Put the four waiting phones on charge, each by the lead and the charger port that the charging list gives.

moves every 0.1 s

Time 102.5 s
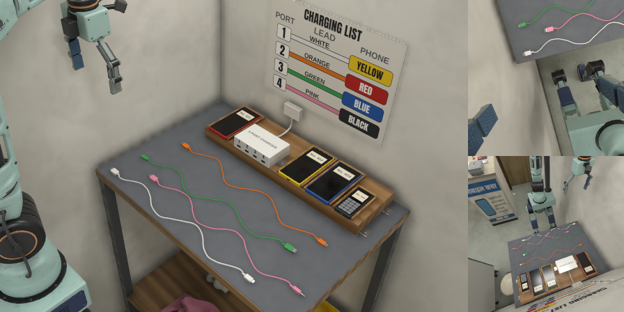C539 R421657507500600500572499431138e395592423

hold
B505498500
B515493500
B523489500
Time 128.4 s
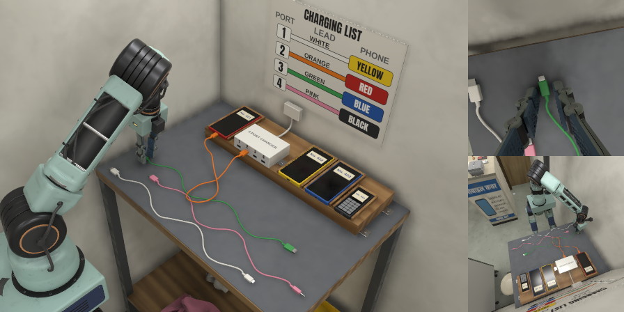C539 R438740539487598511564500577023e457621459

R500504500500500500490
R501503501500500500483
hold
hold
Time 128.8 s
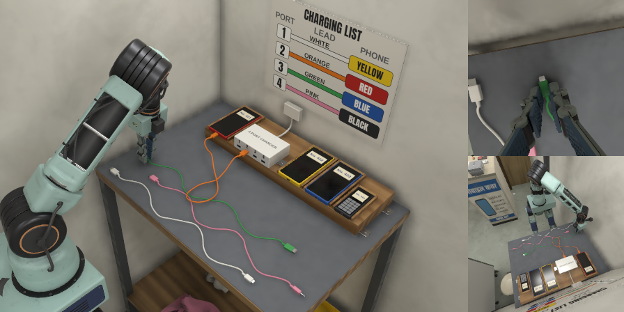C539 R438740539487599511564500577012e457621459

hold
hold
hold
hold
R500497501
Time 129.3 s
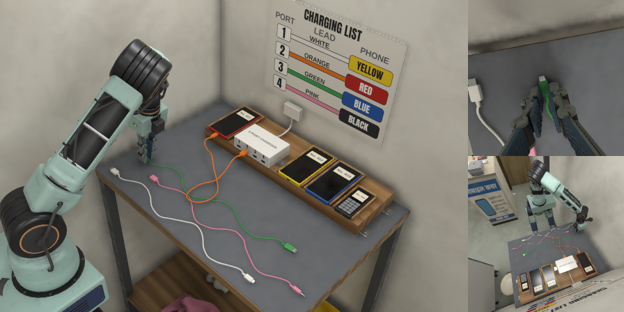C539 R438740539487599511564500577011e457621459

R501490500500501500500
R503480498500505500500
R509473495500509500500
R519471489500513500500
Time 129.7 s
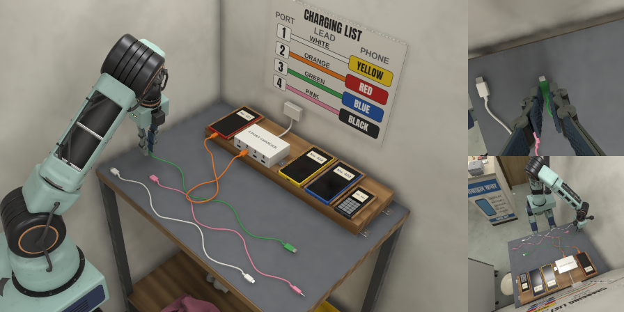C539 R441731537488599513571499570011e454617455

R529472483500516501500e496483471
R536476478500518501500e498485470
R540481477499518500500e496487473
R541485477499517500500
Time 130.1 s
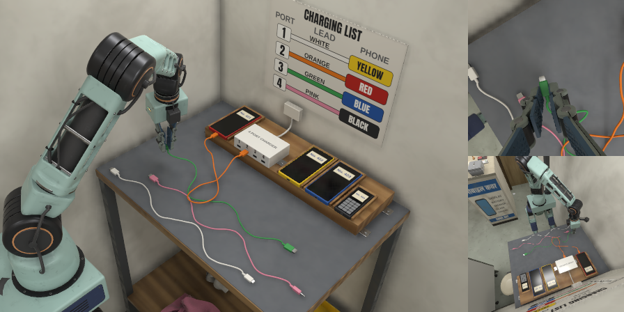C539 R457721528492598516587500549011e452610442

R541488476500517500500
R543491475500518500500
R543494475499518500500
R543497475499518500500
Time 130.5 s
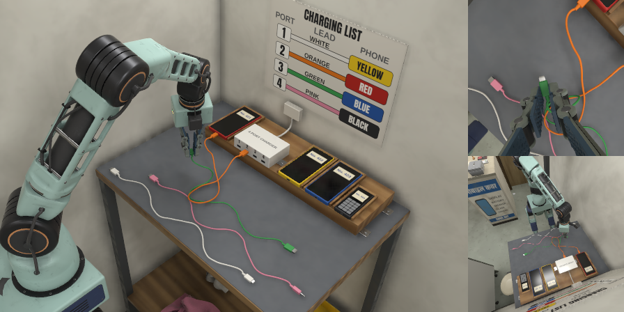C539 R476717517496598517597500523011e450606434

R543499475500518500500
R543500475500517499500
R543502475499517499500
R542503476500518500500
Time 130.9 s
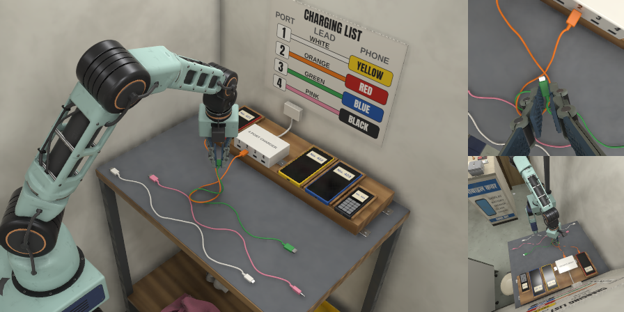C539 R494718505500598517600500496011e451606429

R543504475500518500500e510505491
R542506475500517499500e511507492
R543507475500518499500
R542507475500518499500
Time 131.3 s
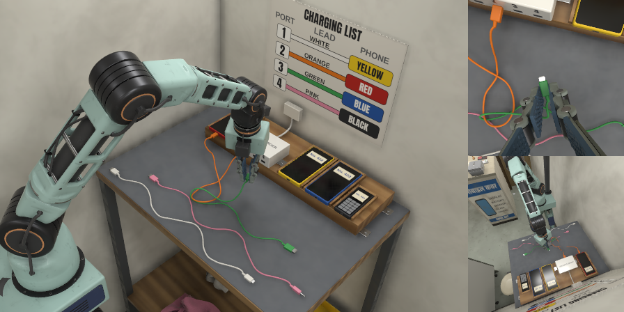C539 R513720494505598517595501469011e456609426

R542508475499517500500
R543509475499517500500
R541509476500518499500
R536508479500518499500
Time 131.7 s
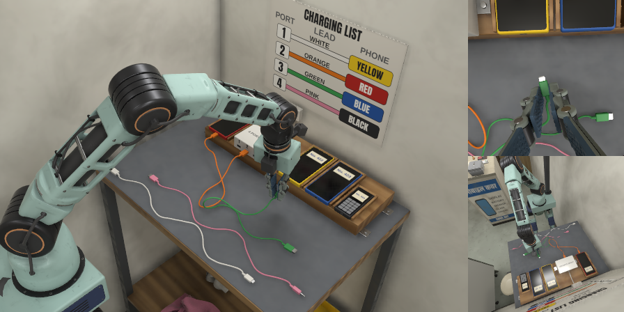C539 R530724484508599515585501448011e463615425

R531507482500517499500
R523506487500514499500
R515504492500510499500
R507502496499505499500
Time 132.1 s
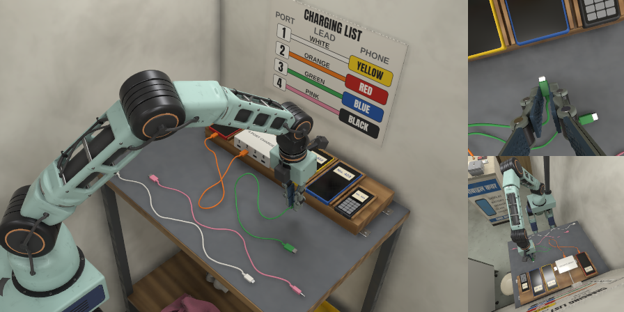C539 R540726478512598513571500430011e466618426

hold
hold
hold
hold
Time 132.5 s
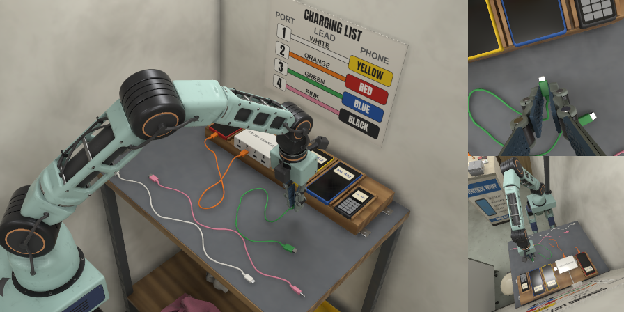C539 R541726478512598512571500430011e466618426

hold
R507503504
R515506507
R518507509
